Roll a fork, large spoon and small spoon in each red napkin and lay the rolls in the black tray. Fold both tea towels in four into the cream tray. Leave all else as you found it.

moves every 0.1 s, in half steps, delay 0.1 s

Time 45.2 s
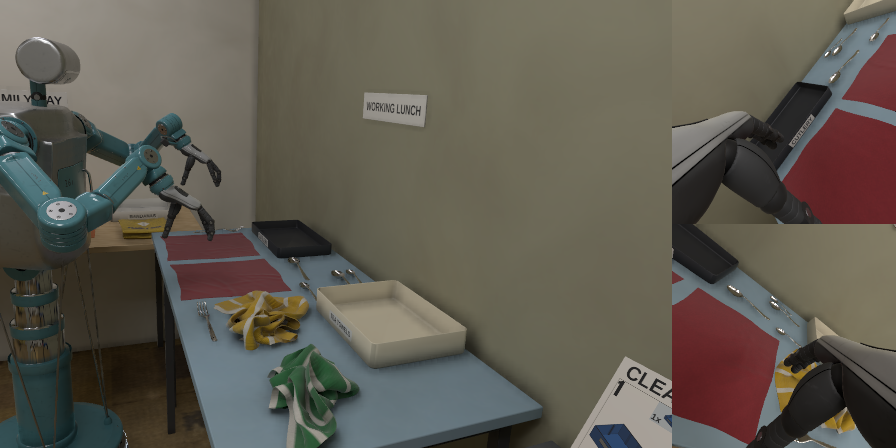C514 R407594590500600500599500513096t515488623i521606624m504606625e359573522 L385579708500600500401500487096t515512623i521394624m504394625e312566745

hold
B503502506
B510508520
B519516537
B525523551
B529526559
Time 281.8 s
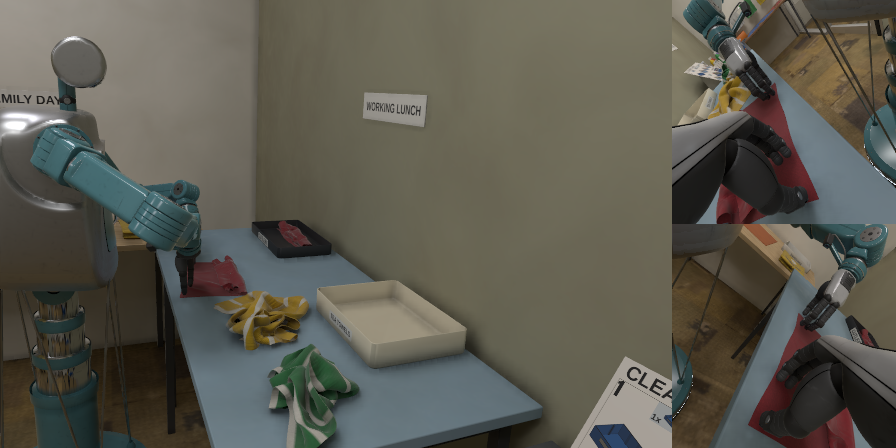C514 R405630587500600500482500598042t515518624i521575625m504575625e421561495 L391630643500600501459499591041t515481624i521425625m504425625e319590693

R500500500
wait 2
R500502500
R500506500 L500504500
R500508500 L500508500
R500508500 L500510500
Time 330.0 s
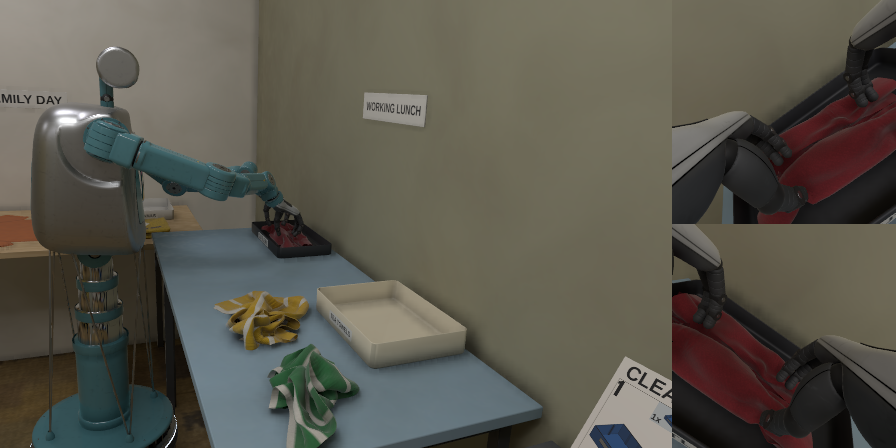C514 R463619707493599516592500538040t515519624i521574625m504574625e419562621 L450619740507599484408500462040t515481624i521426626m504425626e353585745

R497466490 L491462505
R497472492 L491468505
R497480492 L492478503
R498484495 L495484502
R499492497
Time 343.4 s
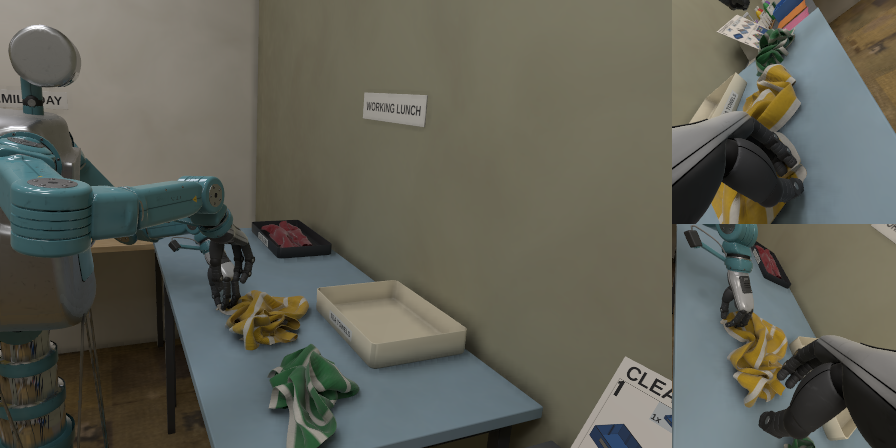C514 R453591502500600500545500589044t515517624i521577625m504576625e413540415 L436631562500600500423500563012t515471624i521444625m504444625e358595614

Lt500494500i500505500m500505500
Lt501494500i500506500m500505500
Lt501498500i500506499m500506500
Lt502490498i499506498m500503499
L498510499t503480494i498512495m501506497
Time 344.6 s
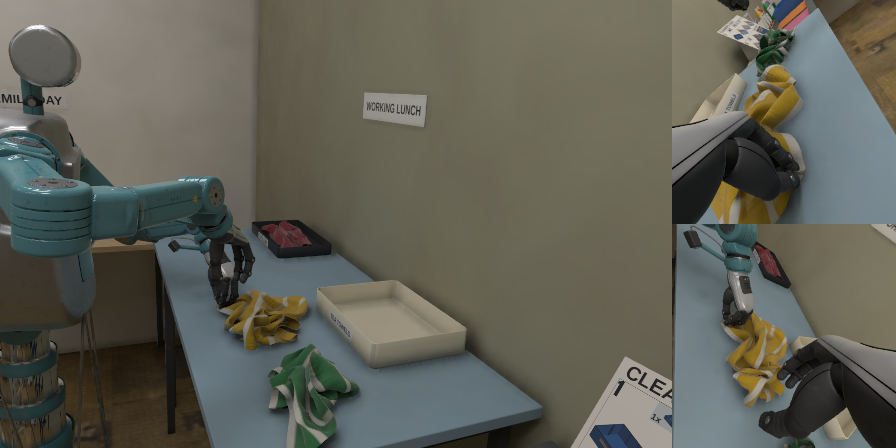C514 R453591502500600500545500589044t515517624i521577625m504576625e413540415 L436631562500600499423501563000t514463624i521452625m504452625e358595614

Lt504473489i497518492
hold
Lm499509495
L497512501
hold
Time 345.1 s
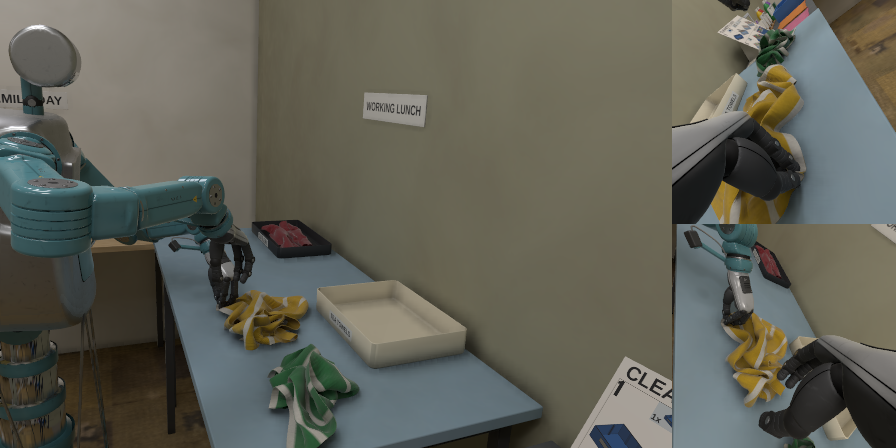C514 R453591502500600500545500589044t515517624i521577625m504576625e413540415 L437631562501600499423501563000t514464624i522452625m502452625e358595614

Lt504472488m503509495
hold
L497510501
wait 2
L497508503
L496502505
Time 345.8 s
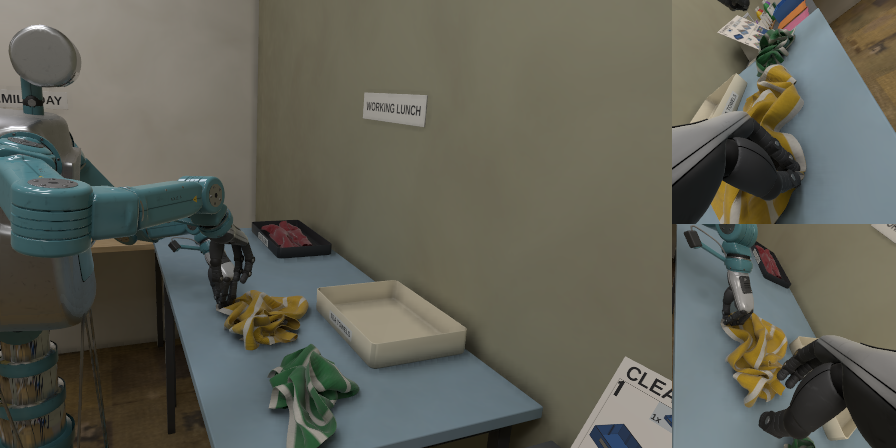C514 R453591502500600500545500589044t515517624i521577625m504576625e413540415 L436631562501600500423501563000t515463624i522452625m508452625e358595614

L495494507
L494482508502500501500
L493468512502502501500
L489460521
L486458529500502500500
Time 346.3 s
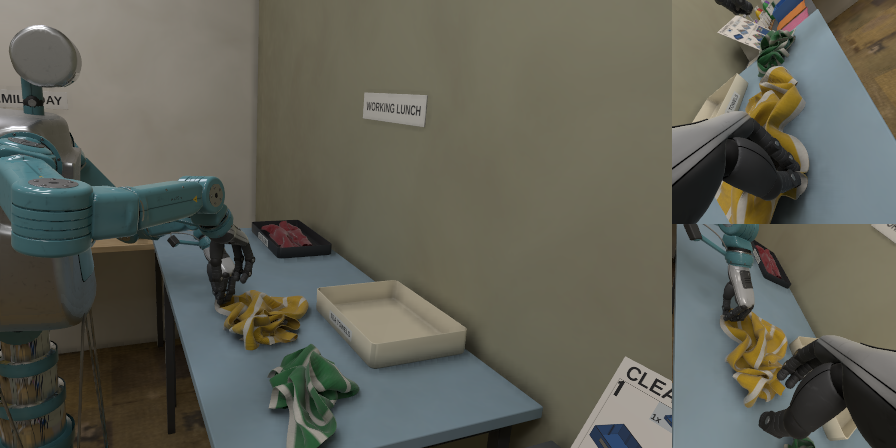C514 R453591502500600500545500589044t515517624i521577625m504576625e413540415 L435626564500600501423499564000t515463624i522452625m508452626e358594617

L484460534500504500500
L480462537
L479466541499504502500
L480468544499504502500
L479472545500504500500
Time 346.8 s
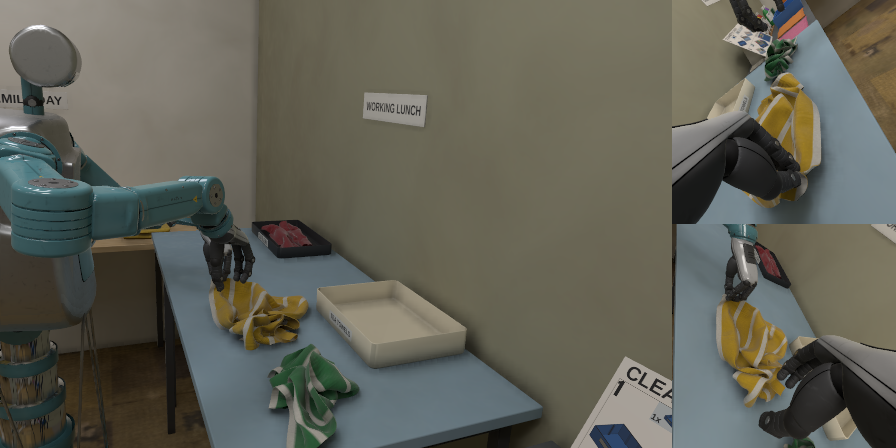C514 R453591502500600500545500589044t515517624i521577625m504576625e413540415 L430617573500600500425500566000t515463624i522452625m508452626e355591624

L479476545
L478482547500504500500
L477486549
L480490544
L483494536501502503500
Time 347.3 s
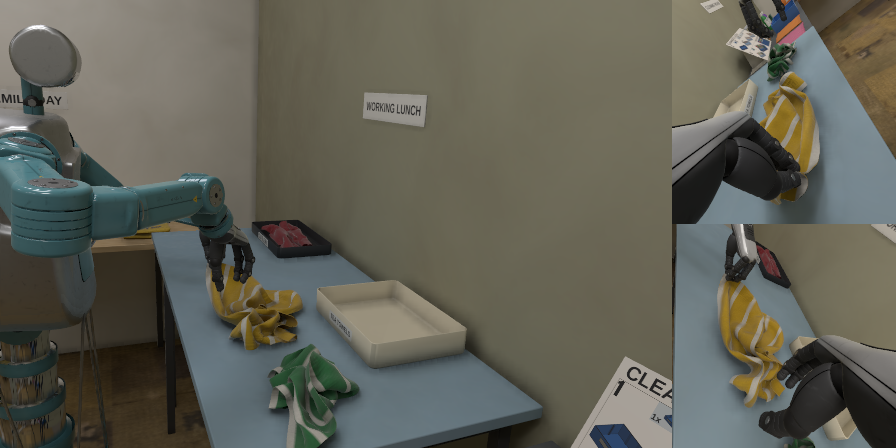C514 R453592502500600500545500589044t515517624i521577625m504576625e413540415 L424610587500600500427500568000t515463624i522452625m508452626e347587635

L489496528
L492498520
hold
L498500504
hold
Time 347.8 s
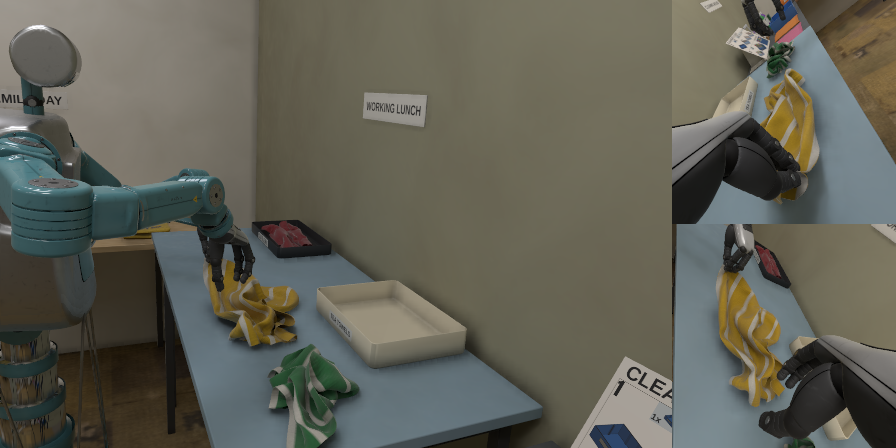C514 R453592502500600500545500589044t515517624i521577625m504576625e413540415 L422610592499600501427499569000t515463624i522452625m508452626e345586637

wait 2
L498498506
L494496515500502500500
L488496523
L483496530500502500500
L478492538500502500500
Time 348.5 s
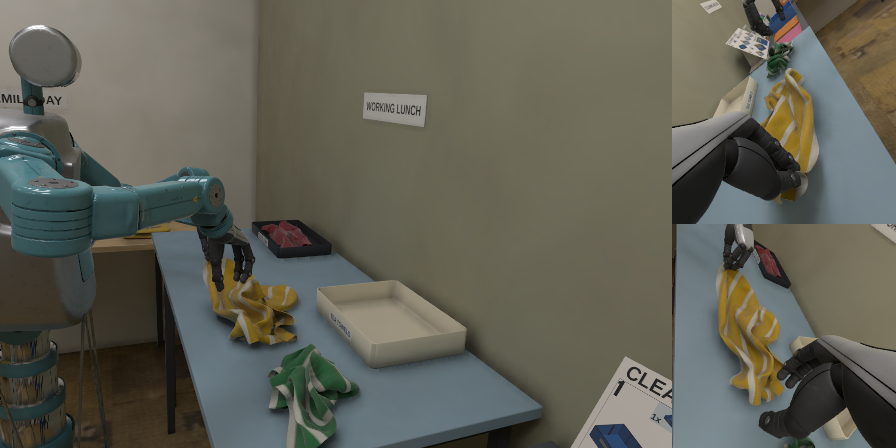C514 R453592502500600500545500589044t515517624i521577625m504576625e413540415 L420609595499600501428499569000t515463624i522452625m508452626e343585639

L475490544498504499500
L474492548
L475492550500504500500
L475490550
L474490548500504500500
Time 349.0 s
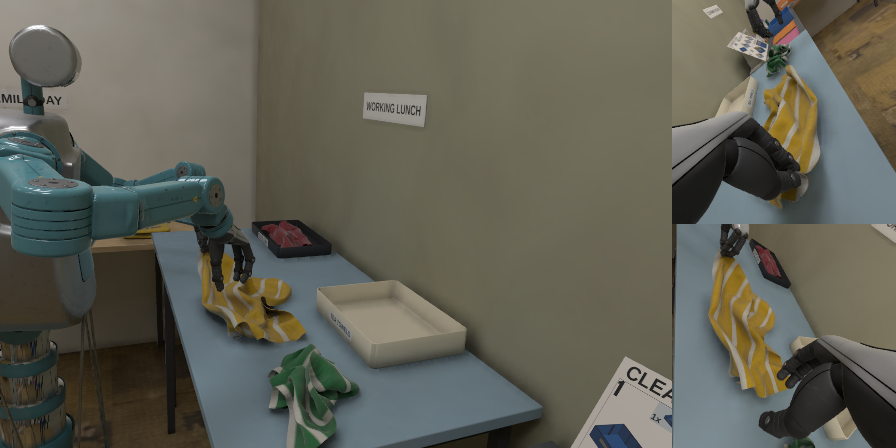C514 R453592502500600500545500589044t515517624i521577625m504576625e413540415 L414607606500600500430500571000t515463624i522452625m508452626e335581645

L474490548
L474492548500502500500
L478492543500502500500
L481494535500504500500
L487496527
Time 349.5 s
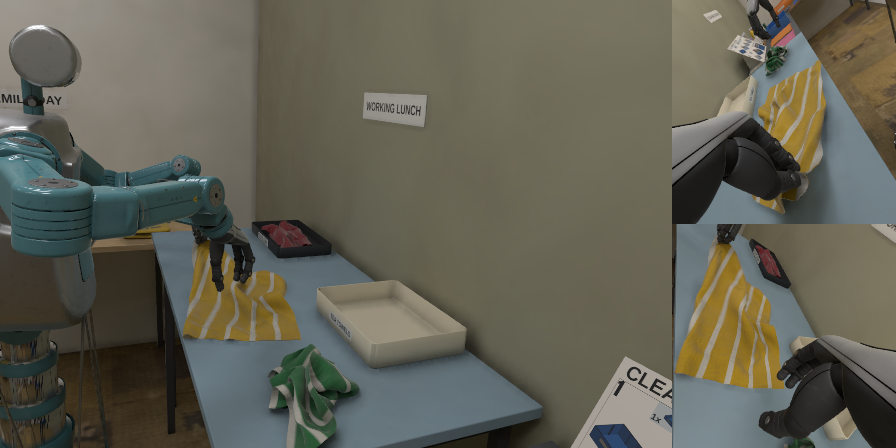C514 R453592502500600500545500589044t515517624i521577625m504576625e413540415 L407604619501600500432501573000t515463624i522452625m508452626e325575650

L490496518
L496498509
hold
L500500500
hold
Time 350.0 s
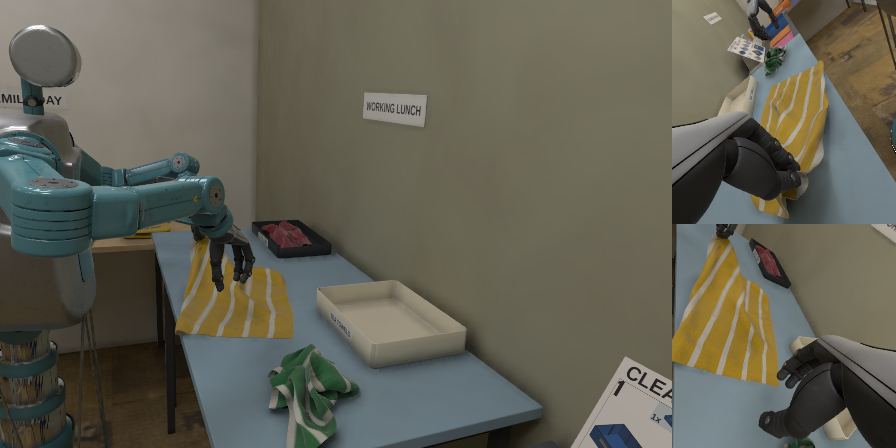C514 R453592502500600500545500589044t515517624i521577625m504576625e413540415 L405604623500600500433500574000t515463624i522452625m508452626e323574651

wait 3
L495504502500502500500
L487510505500504500500
L480516511500506500500
L475520513500508500500
L469526517500510500500
